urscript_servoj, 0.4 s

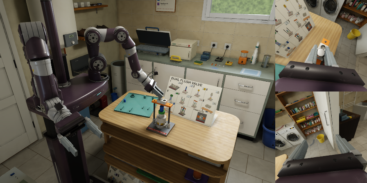R joints 31 -6 48 125 -24 -60 -169, 447 -333 1277, 94 -16 -31, -20 -98 -10, 94. L joints 45 -4 83 88 144 36 10, 396 412 1103, 71 21 -67, 28 -96 -1, 26. Torso joints 927. Base. Camera 874 -706 1746, -45 77 -45, 86 50 -1
servoj([0.5467, -0.1087, 0.8446, 2.1850, -0.4142, -1.0530, -2.9476]) # right
rq_move(0) # right
servoj([0.7826, -0.0733, 1.4419, 1.5320, 2.5050, 0.6354, 0.1818]) # left
rq_move(184) # left
set_torso([0.927])
set_base([0.000, 0.000, 0.0000])

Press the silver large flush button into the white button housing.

servoj([0.5476, -0.1133, 0.8393, 2.1885, -0.4165, -1.0473, -2.9444]) # right
servoj([0.7819, -0.0347, 1.4533, 1.5082, 2.5267, 0.6563, 0.1560]) # left
rq_move(210) # left
set_torso([0.925])
